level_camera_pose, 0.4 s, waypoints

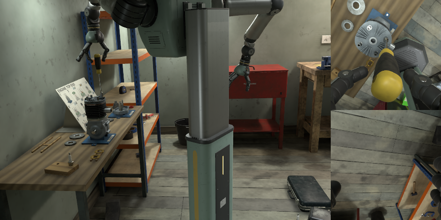R 418 393 1838, -23 96 13, -96 -21 -18, 117, tips 0 -68 145, 23 67 147, 0 67 147, -23 67 147. L -365 157 1617, 0 100 1, 92 0 38, 44, tips 0 32 144, 23 -98 133, 0 -30 147, -23 -97 133. Base. Camera 596, -1 27 96, 100 5 0
R605598709477596513404479482117t500500500i500500500m500500500r500500500 L409539654500600501592500538044t500500500i500500500m500500500r500500500 B500500500

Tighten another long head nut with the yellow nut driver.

R605598709477596513404479482118t500499500i500499500r500499500 L409539654499600501523500597045t500501500i500494494m500499500r500495496
